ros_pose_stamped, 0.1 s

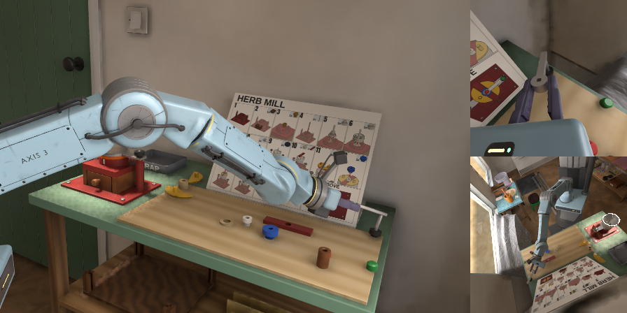R 903 37 87, 94 -8 -33, -1 -98 19, 23. Base. Camera 410 -625 429, 29 91 -30, 96 -28 7
pose: {position: {x: 0.9031, y: 0.0371, z: 0.0871}, orientation: {x: 0.815, y: 0.051, z: 0.572, w: 0.084}}
gripper: {position: 0.0226}
base: {forward: 0.0000, left: 0.0000, turn_left: 0.000}

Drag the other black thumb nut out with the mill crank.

pose: {position: {x: 0.8994, y: 0.0353, z: 0.0862}, orientation: {x: 0.816, y: 0.045, z: 0.571, w: 0.076}}
gripper: {position: 0.0000}
base: {forward: -0.0001, left: -0.0002, turn_left: 0.000}
